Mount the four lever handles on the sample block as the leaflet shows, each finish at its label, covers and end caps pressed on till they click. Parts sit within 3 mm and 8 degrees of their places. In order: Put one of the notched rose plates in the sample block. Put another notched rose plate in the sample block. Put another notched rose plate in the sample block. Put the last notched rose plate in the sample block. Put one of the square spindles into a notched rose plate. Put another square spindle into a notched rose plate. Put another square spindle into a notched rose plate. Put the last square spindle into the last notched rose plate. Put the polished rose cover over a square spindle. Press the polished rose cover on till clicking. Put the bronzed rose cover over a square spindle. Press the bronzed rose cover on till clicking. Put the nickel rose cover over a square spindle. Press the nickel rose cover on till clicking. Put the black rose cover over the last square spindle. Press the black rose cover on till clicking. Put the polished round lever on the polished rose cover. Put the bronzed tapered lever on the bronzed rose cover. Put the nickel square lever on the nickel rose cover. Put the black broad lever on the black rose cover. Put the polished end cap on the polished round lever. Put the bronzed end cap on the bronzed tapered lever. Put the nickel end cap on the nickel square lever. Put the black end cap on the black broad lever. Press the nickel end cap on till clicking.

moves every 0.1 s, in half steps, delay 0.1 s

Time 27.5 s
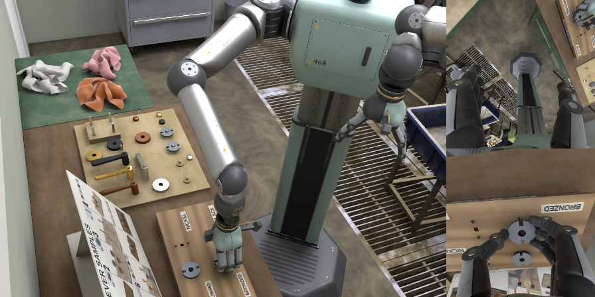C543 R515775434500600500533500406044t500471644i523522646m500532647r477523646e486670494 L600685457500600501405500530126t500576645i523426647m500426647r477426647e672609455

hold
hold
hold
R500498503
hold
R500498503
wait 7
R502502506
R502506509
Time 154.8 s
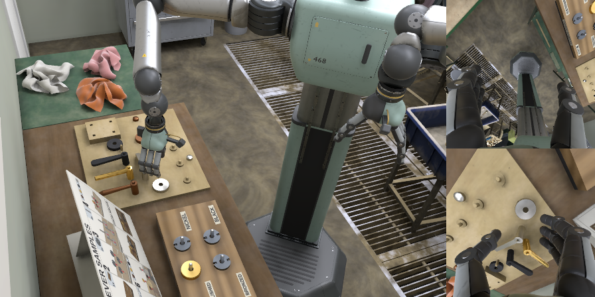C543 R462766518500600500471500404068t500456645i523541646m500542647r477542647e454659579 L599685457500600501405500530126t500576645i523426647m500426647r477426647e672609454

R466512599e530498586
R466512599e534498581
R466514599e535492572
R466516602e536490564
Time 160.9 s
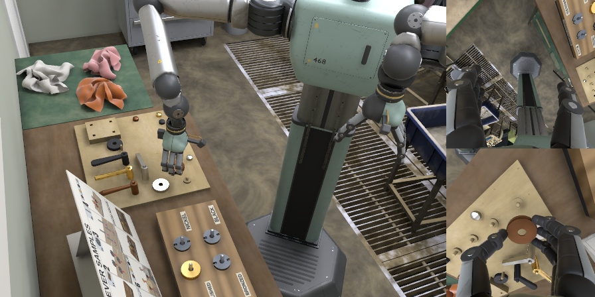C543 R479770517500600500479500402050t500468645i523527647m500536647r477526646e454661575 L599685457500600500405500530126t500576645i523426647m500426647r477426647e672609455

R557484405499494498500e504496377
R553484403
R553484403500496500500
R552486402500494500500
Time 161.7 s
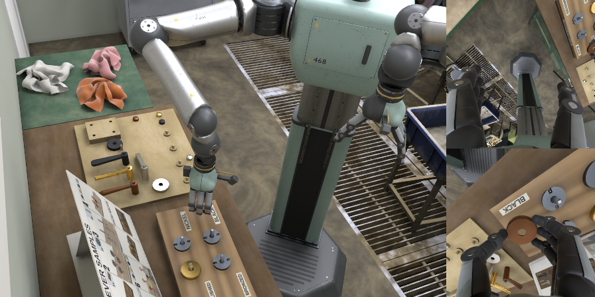C543 R501765473500600500485500401050t500468645i523528647m500536647r477526646e461661525 L599685457501600500405500530126t500576645i523426647m500426647r477426647e672609455

R544492401499496498500
R542496399498496501500
R538500403498496501500
R532504415500496500500e567502431
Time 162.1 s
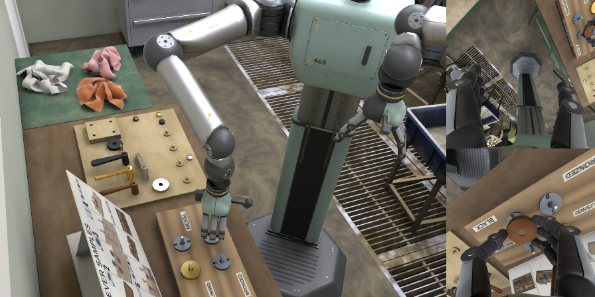C543 R510764451500600500489500401050t500468645i523528647m500536647r477526646e473661506 L600685457500600500405500530126t500576645i523426647m500426647r477426647e672609455

R522508438
R514508463
R506510482
R502508493
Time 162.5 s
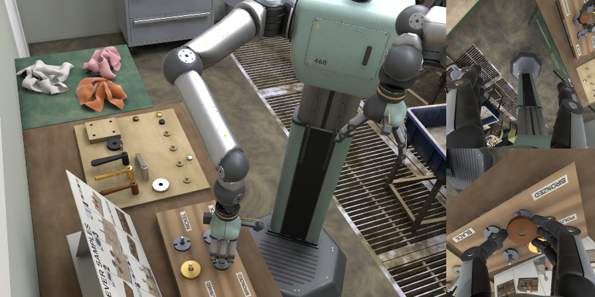C543 R515765436500600501490501400050t500468645i523528647m500536647r477526646e484662494 L600685457500600501405500530126t500576645i523426647m500426647r477426647e672609455

R502506499
hold
hold
hold
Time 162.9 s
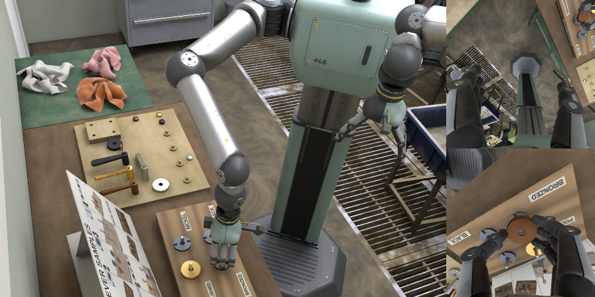C543 R515767434500600500490500400050t500468645i523528647m500536647r477526646e486663493 L600685457500600500405500530126t500576645i523426647m500426647r477426647e672609455

hold
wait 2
R498498504
hold
hold
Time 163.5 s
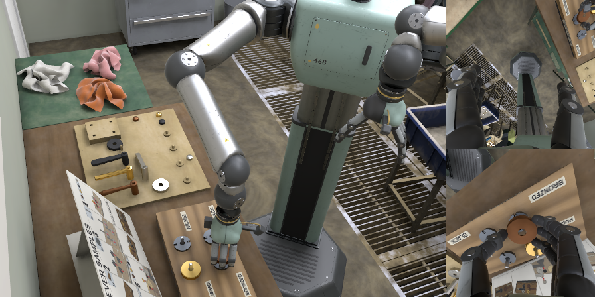C543 R515767434500600500490500400050t500468645i523528647m500536647r477526646e485663494 L600685457500600501405500530126t500576645i523426647m500426647r477426647e672609455

R500498503
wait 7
R501502507
R500508510
R501518507
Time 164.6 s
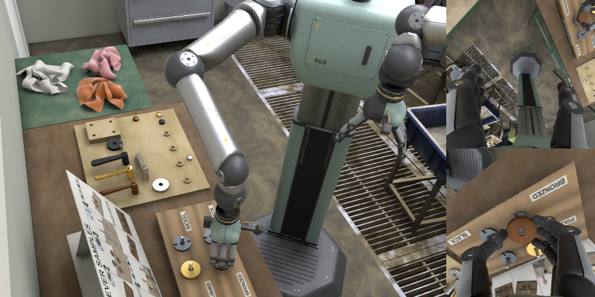C543 R515768435500600500490500400050t500468645i523528647m500536647r477526646e485664494 L600685457500600501405500530126t500576645i523426647m500426647r477426647e672609455

R500526503
R500528503
R501524502
R503518503
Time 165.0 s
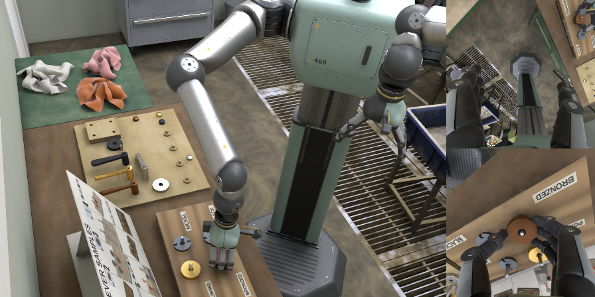C543 R515774436500600500490500400050t500468645i523528647m500536647r477526646e486667494 L600685457500600500405500530126t500576645i523426647m500426647r477426647e672609455

R503512503
R500508503
R500508503
hold
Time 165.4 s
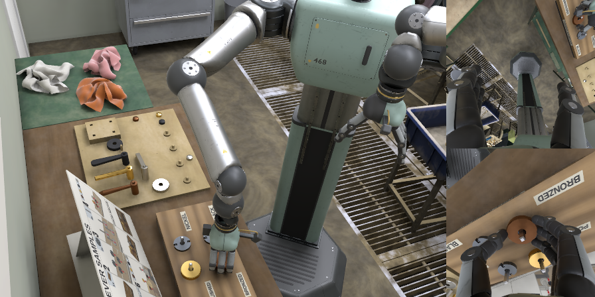C543 R515777435500600500490500400050t500468645i523528647m500536647r477526646e486669494 L600685457500600500405500530126t500576645i523426647m500426647r477426647e672609455

R501500502
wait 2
Rt500512498i500493498m500492499r500493499
Rt500504500i500498500m500497500r500498500
Rt500499500i500501500m500501500r500501500
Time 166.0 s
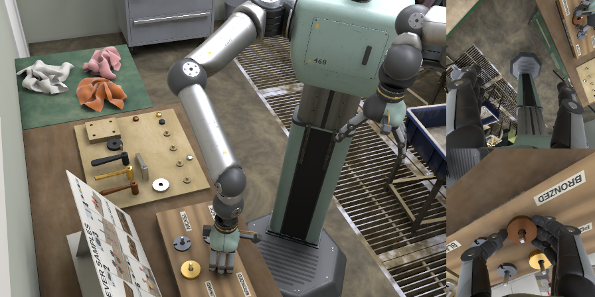C543 R515777435500600500490500400050t500468645i523528646m500536647r477526646e487670493 L600685457500600500405500530126t500576645i523426647m500426647r477426647e672609455

hold
Ri500501500m500501500r500501500
Rt500500499i500501500m500501500r500501500
Rt500497500i500503500m500503500r500503500
Rt500496500i500505500m500504500r500505500
Rt500496500m500503500
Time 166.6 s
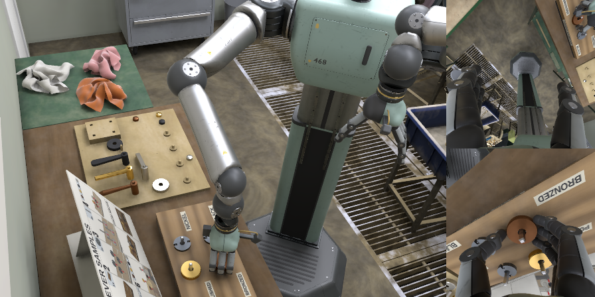C543 R515777435500600500490500400055t500466645i523530647m500538647r477528646e487670493 L600685457500600501405500530126t500576645i523426647m500426647r477426647e672609455

Rt500498500i500504500m500501500r500506500
Rm500499500
R501492502m500498500
R500484500t500502500i500498500r500498500
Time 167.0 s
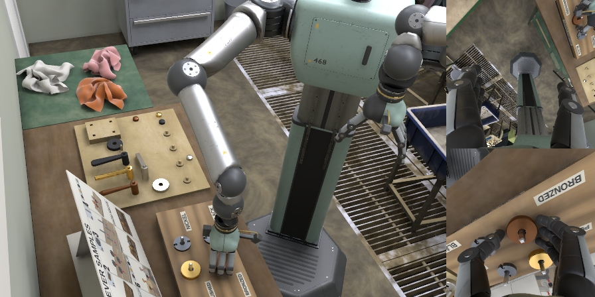C543 R515777435500600500490500400060t500463645i523535647m500541647r477534646e487670493 L600685457500600501405500530126t500576645i523426647m500426647r477426647e672609455

R500480500t500504500i500497500m500495500
R500484500m500495500
R501490502m500495500
Rm500499500
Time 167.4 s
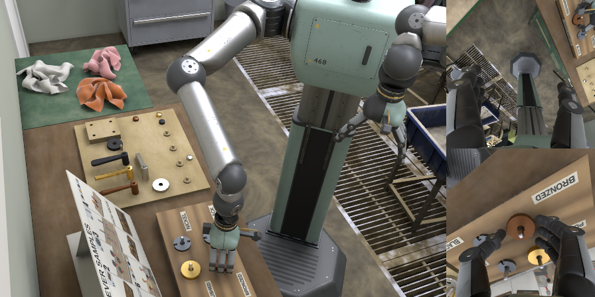C543 R514774435500600500490500400054t500465645i523533647m500536647r477533646e486668494 L600685457500600500405500530126t500576645i523426647m500426647r477426647e672609455

Rt500505499i500497499m500498499r500497500
Rt500502500i500498500m500498500r500499500
Rt500504500i500495500m500495500r500496500
Rt500504500m500492500r500495500
Rt500504500i500495500m500495500
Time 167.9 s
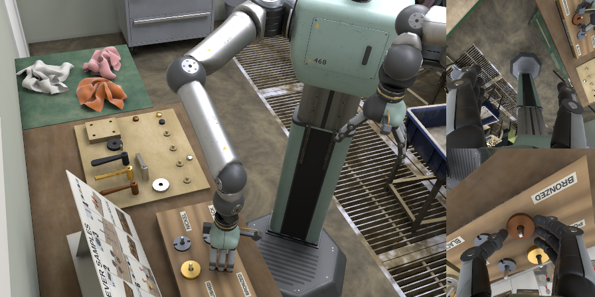C543 R515774435500600500490500400046t500469645i523530647m500533647r477531646e486668494 L600685457500600501405500530126t500576645i523426647m500426647r477426647e672609455

Rt500504500i500495500m500495500r500495500
Rt500501500i500499500m500499500r500499500
Rt500506498i500497499m500496499r500497499
Rt500502500i500499500m500497500r500498500
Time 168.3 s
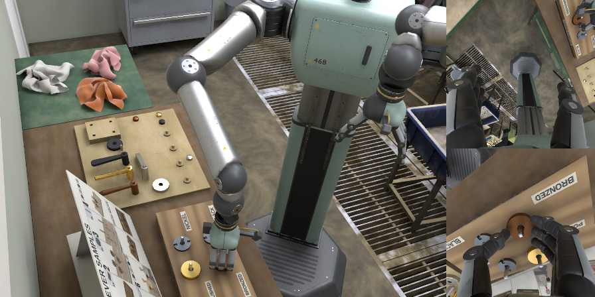C543 R515774435500600500490500400035t500473644i523525646m500526647r477525646e486668494 L600685457500600501405500530126t500576645i523426647m500426647r477426647e672609455

Rt500504500i500498500m500497500
Rt500499501i500500501m500499500r500500501
R501500502t500501500i500499500m500499500r500499500
R501506502t500499500i500500501
R501512502i500499500
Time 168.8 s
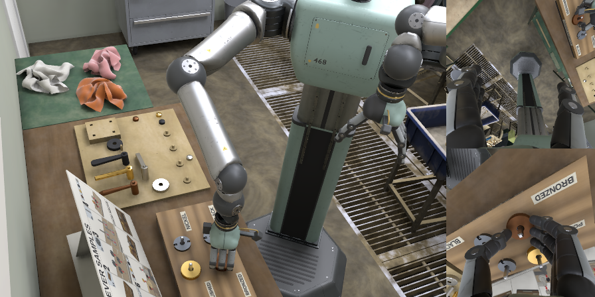C543 R515774435500600500490500400030t500476644i523523647m500523646r477524646e486668493 L600685457500600500405500530126t500576645i523426647m500426647r477426647e672609455

R500514503i500500499
R501516504t500500501i500500499m500501501
Rt500500501m500501501
R499516506t500501500i500499500m500500501
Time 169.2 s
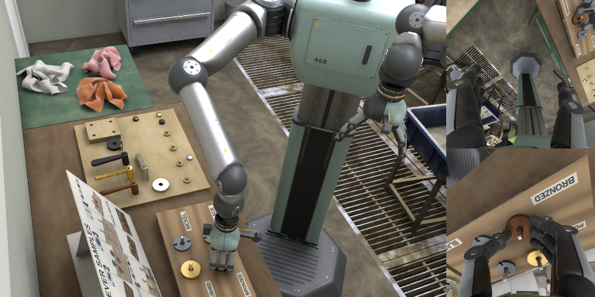C543 R515775435500600500490500400030t500475644i523523646m500523646r477523646e487669493 L600685458500600500405500530126t500576645i523426647m500426647r477426647e672609455

Rt500504499i500497500m500498500r500498500
hold
R499514506
R499502506t500499500i500504500m500503500r500504500
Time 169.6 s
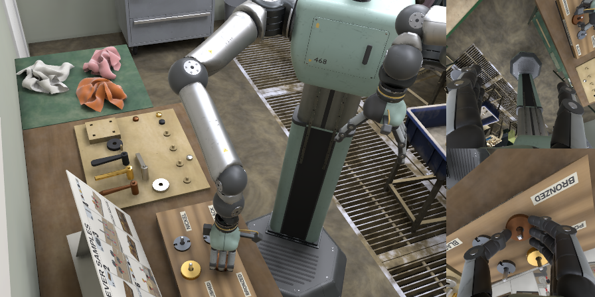C543 R515775434500600500490500400030t500475644i523521646m500523646r477522646e487669493 L600685457500600500405500530126t500576645i523426647m500426647r477426647e672609455

R498486507t500489501i500514501m500512501r500513501e496488501
R493464516t500481501i500519500m500516501r500519500e483472508
R483444529t500483501i500516500m500516500r500516500
R465452556i500510500m500510500
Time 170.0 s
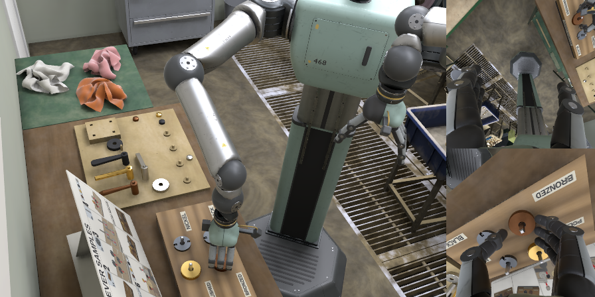C543 R514770436500600500491500400053t500464645i523535647m500535647r477535647e485666494 L600686457500600501405500530126t500576645i523426647m500426647r477426647e672609455

R449468577
R441484586
R441492586
R441498589e446490577
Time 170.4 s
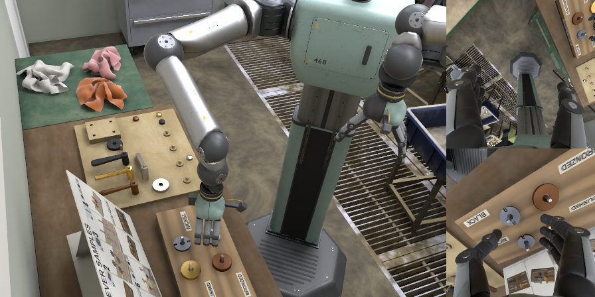C543 R503764453500600500490500400067t500457645i523542647m500542647r477542646e471661508 L600685457500600500405500530126t500576645i523426647m500426647r477426647e672609455

R442500588
R444502586
R444504586
R442508588
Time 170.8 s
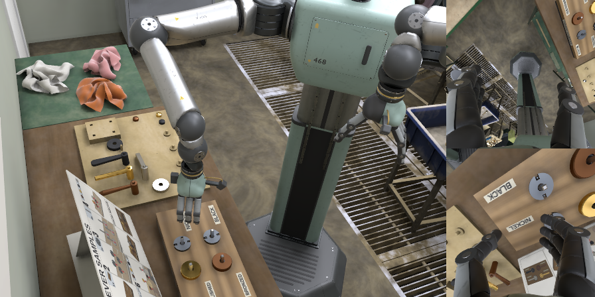C543 R490765472500600500491500400067t500457645i523542647m500542647r477542646e460660527 L599685457500600501405500530126t500576645i523426647m500426647r477426647e672609455

R444510586
R443514589
R444516586
R445522585
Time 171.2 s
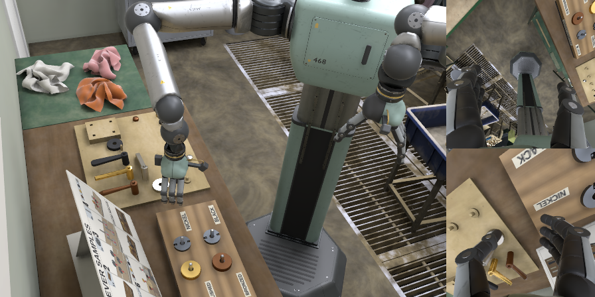C543 R478768491501600500490500400067t500457645i523542647m500542647r477542646e454660548 L599685457500600501405500530126t500576645i523426647m500426647r477426647e672609455

R448524583
R459526567
R470526549501500502500
R484522528
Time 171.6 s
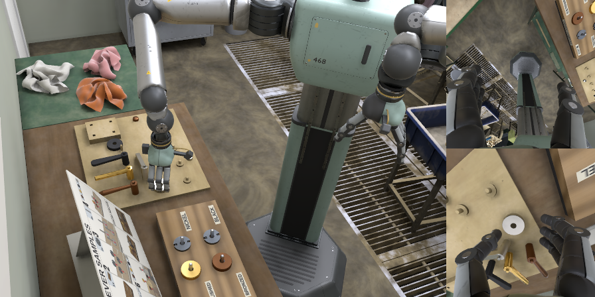C543 R467774507501600500490500400067t500457645i523542647m500542647r477542646e453661566 L599685458500600500405500530126t500576645i523426647m500426647r477426647e672609455

R491518515
R497510505
R501506504
R503502503
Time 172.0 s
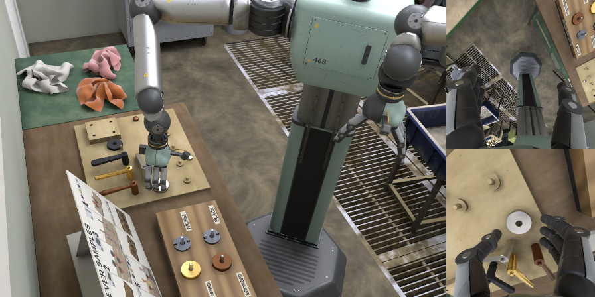C543 R465777509500600500490500400067t500457645i523542647m500542647r477542646e453662568 L599685457500600501405500530126t500576645i523426647m500426647r477426647e672609455

hold
hold
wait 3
R503498500
R506498501
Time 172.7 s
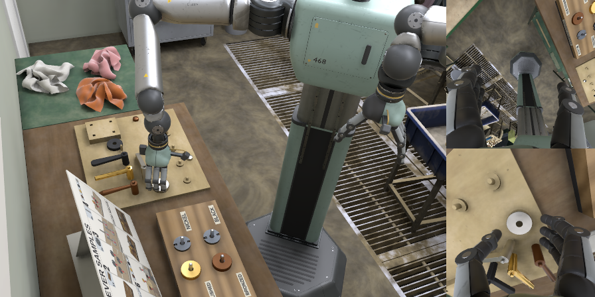C543 R465778509500600500490500400067t500457645i523542647m500542647r477542646e453662568 L599685457500600500405500530126t500576645i523426647m500426647r477426647e672609455

hold
hold
hold
R504510505
R506524508500498500500e499502486
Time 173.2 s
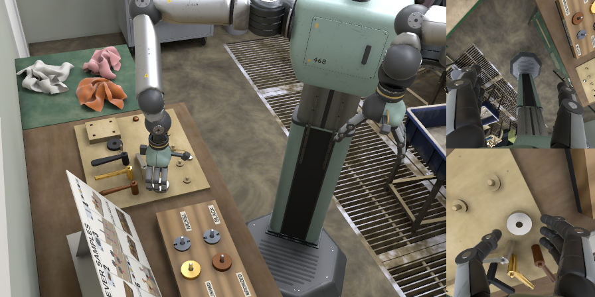C543 R465778509500600500490500400067t500457645i523542647m500542647r477542646e453662568 L599685457500600500405500530126t500576645i523426647m500426647r477426647e672609455

R505528506e499504483
R501522502498500501500e500506484
R501516502
R503508500
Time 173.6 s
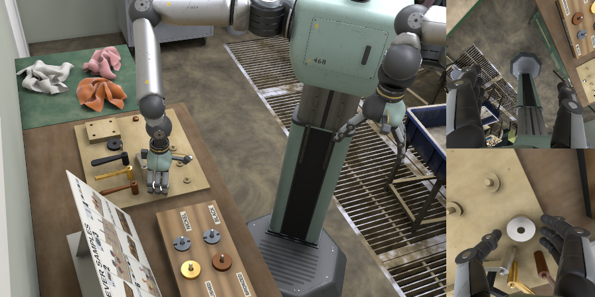C543 R466783510500600500491500400067t500457645i523542647m500542647r477542646e453663565 L599685457500600500405500530126t500576645i523426647m500426647r477426647e672609455

R504504502
hold
hold
R501498502t500502500i500498500m500498500r500498500
Rt500505500i500495500m500495500r500495500
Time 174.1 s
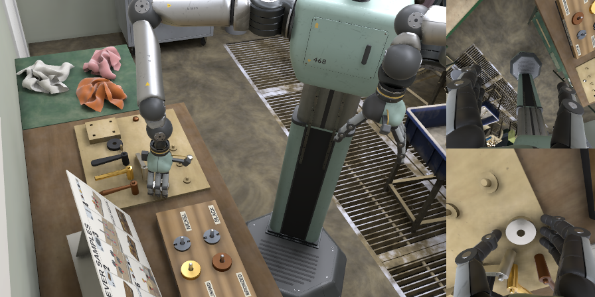C543 R466785510500600500491500400067t500457645i523542647m500542647r477542646e453664565 L599685457500600500405500530126t500576645i523426647m500426647r477426647e672609455

Rt500509500i500491500m500491500r500491500
Rt500511500i500488500m500489500r500489500
Rt500512500i500488500m500489500r500489500
Rt500501500i500488500m500500499r500489500
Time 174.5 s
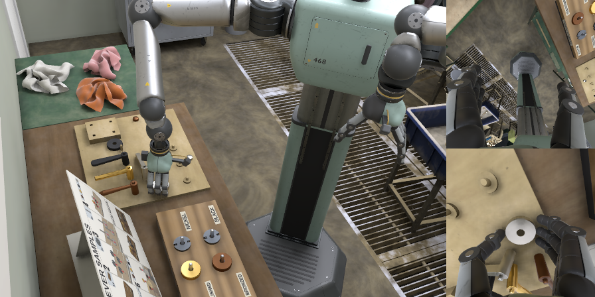C543 R466785510500600500491500400052t500464645i523534647m500534647r477532647e453664565 L599685457500600501405500530126t500576645i523426647m500426647r477426647e672609455

Rt500503499i500500499m500497499r500501500
Rt500510497i500501499m500492498r500500499
Rt500517496i500499499m500489499r500498499
Rt500516496i500496499m500489498r500495498
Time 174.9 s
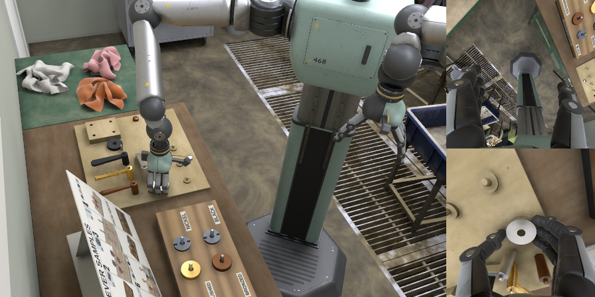C543 R466785510500600500491500400051t500466645i523529646m500535647r477528646e453664565 L599685457500600500405500530126t500576645i523426647m500426647r477426647e672609455

Rt500517496i500494499m500486498r500493499
Rm500484497
hold
hold
R503488500
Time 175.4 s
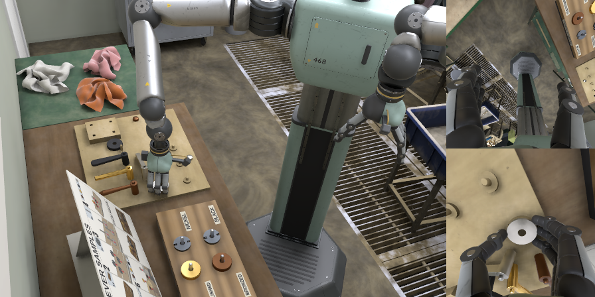C543 R466785510500600500491500400050t500468645i523527646m500535647r477527646e453664565 L599685457500600500405500530126t500576645i523426647m500426647r477426647e672609455

R505476493
R513466474
R521462455
R525460436
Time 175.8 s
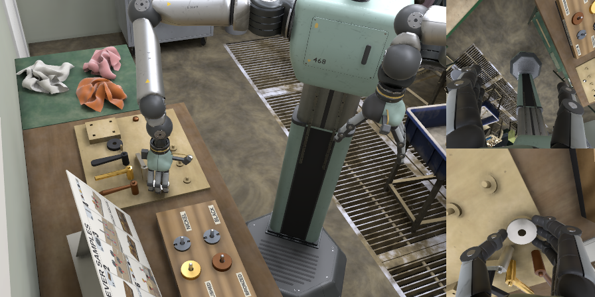C543 R467781508500600500491500400050t500468645i523527646m500535647r477527646e453663564 L599685457500600500405500530126t500576645i523426647m500426647r477426647e672609455

R530460419
R532460412e506488418
R534464414e510484417
R532466415500500500500
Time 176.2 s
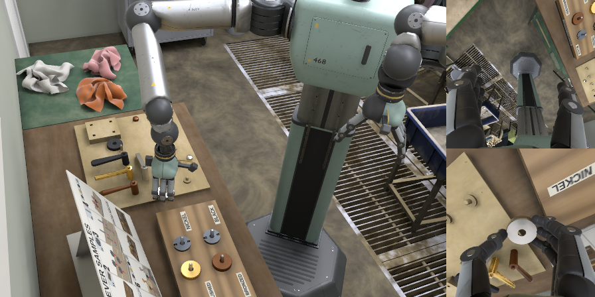C543 R472773491500600500491500400050t500468645i523527646m500535647r477527646e453661551 L599685457500600500405500530126t500576645i523426647m500426647r477426647e672609455

R533470417
R535472416
R535476413
R534482411
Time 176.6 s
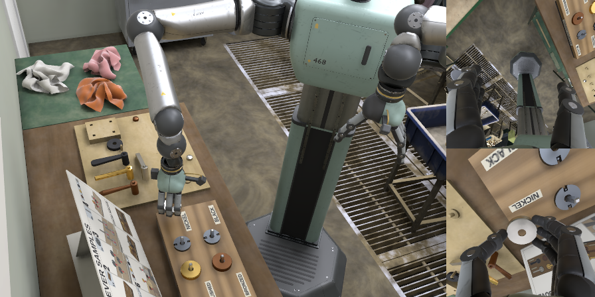C543 R479766472500600500491500400050t500468645i523527646m500535647r477527646e457659533 L599685457500600500405500530126t500576645i523426647m500426647r477426647e672609455

R534488414e542496415
R529496428
R521504447
R515510470
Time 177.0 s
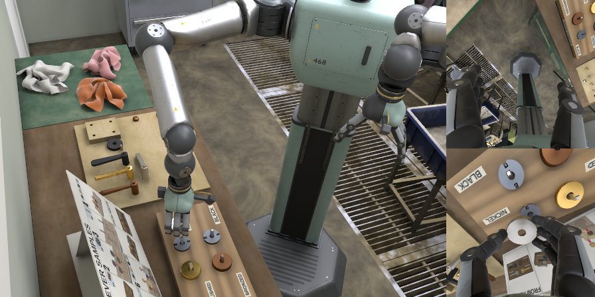C543 R485764454500600500491500400050t500468645i523527646m500535647r477527646e465659516 L599685457500600500405500530126t500576645i523426647m500426647r477426647e672609455

R507512487
R502510496
R500506500
hold
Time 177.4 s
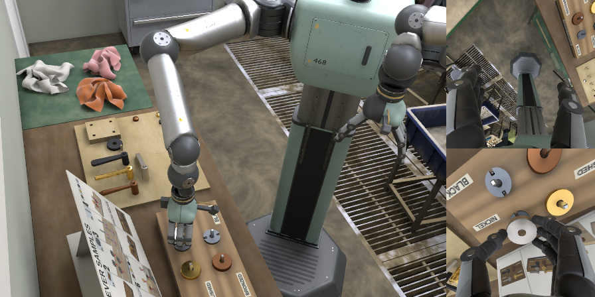C543 R487767449500600500491500400050t500468645i523527646m500535647r477527646e468661511 L600685457500600500405500530126t500576645i523426647m500426647r477426647e672609455

hold
hold
hold
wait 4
R504502505
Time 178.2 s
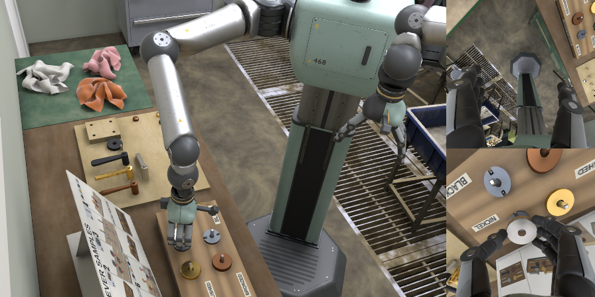C543 R486767449500600500491500400050t500468645i523527646m500535647r477527646e468661511 L599685457500600500405500530126t500576645i523426647m500426647r477426647e672609455

R503508507
R502518506
R503526503
R501528502
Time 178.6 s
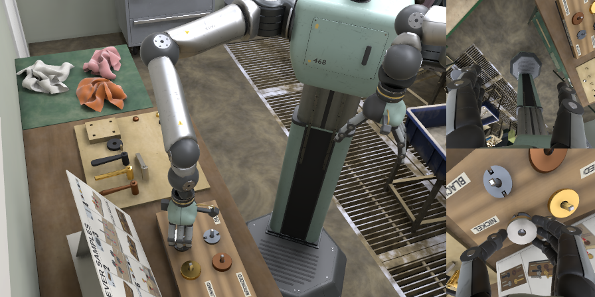C543 R487770450500600500491500400050t500468645i523527646m500535647r477527646e468663512 L600685457500600500405500530126t500576645i523426647m500426647r477426647e672609455

R501524502
R503516503
R503510503
R503510503
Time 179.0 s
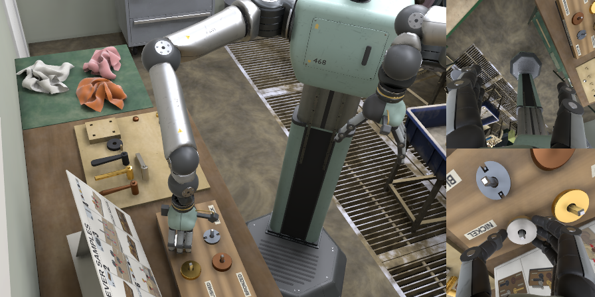C543 R487775449500600500491500400050t500468645i523527646m500535647r477527646e469666511 L599685457500600501405500530126t500576645i523426647m500426647r477426647e672609455

R501508502
R501504502
hold
hold
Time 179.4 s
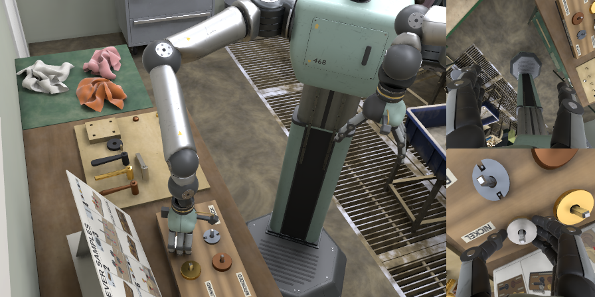C543 R487777449500600500491500400050t500468645i523527646m500536647r477527646e470667510 L599685457500600500405500530126t500576645i523426647m500426647r477426647e672609455

hold
Rt500508498i500498499m500492499r500497499
Rt500499500i500499500m500499500r500499500
Ri500501500m500501500r500501500
hold
Rt500499500i500501500m500501500r500501500
Ri500502500m500501500r500501500
Rt500496500i500504500m500503500r500504500
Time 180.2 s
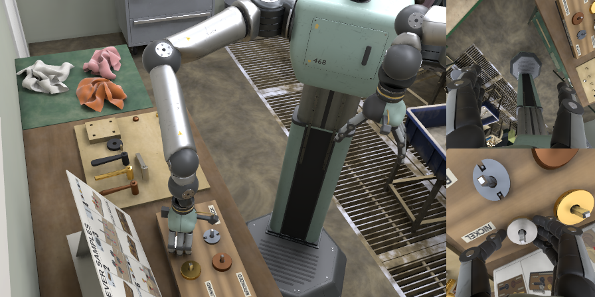C543 R487777450500600500491500400054t500466645i523529646m500538647r477529646e470667510 L599685457500600500405500530126t500576645i523426647m500426647r477426647e672609455

Rm500504500r500504500
Rt500498500m500502500r500504500
Rt500499500i500503500m500500499r500503500
R502494499i500503500m500498500r500503500
R502486499m500497500
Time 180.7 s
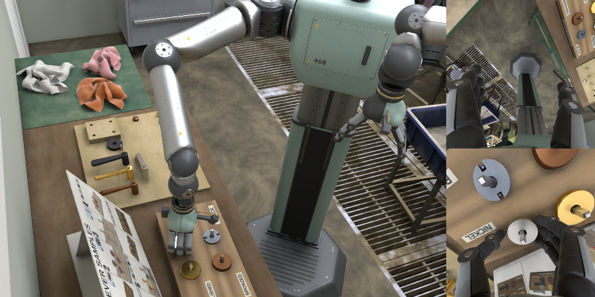C543 R487777450500600500491500400060t500463645i523533646m500541647r477534646e470667510 L600685457500600500405500530126t500576645i523426647m500426647r477426647e672609455

R502482499t500503500i500498500m500497500r500498500
R500482500i500497501m500495500
R501488502m500495500
R501492502m500495500
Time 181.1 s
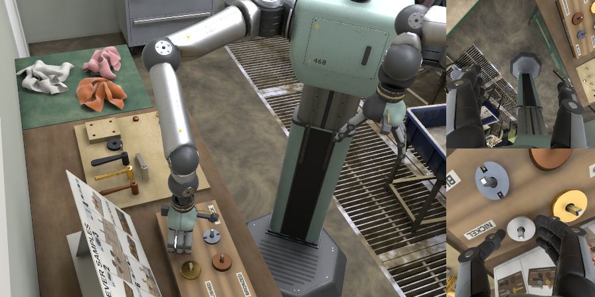C543 R487774449500600500491500400055t500465645i523533646m500537646r477534646e469666511 L600685457500600501405500530126t500576645i523426647m500426647r477426647e672609455

Rt500503500i500499500m500499500r500498500
Rt500501500m500499500r500499500
Rt500504500i500497500m500496500r500496500
Rt500505500i500495500m500493500r500495500
